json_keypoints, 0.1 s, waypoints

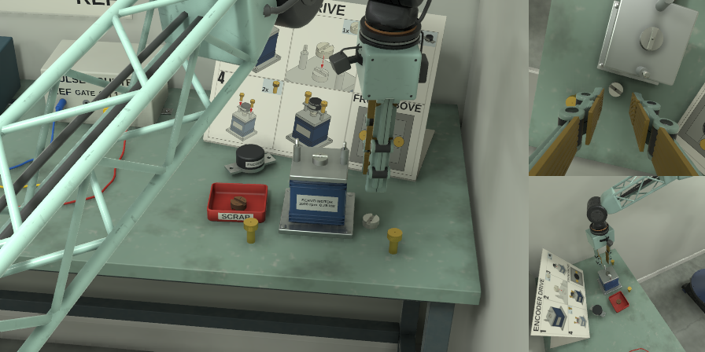R 1055 -340 112, 2 2 -100, 99 14 2, 40. Base. Camera -159 -307 909, 82 10 -56, 12 -99 0
{"arm": {"points": [1053.2, -342.5, 232.4, 1025.6, -344.5, 111.8, 1084.7, -336.3, 112.9]}, "base": [0.0, 0.0, 0.000]}

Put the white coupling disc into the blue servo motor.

{"arm": {"points": [1055.6, -340.4, 197.1, 1025.4, -340.9, 77.2, 1085.0, -339.3, 77.0]}, "base": [0.0, -0.5, 0.000]}
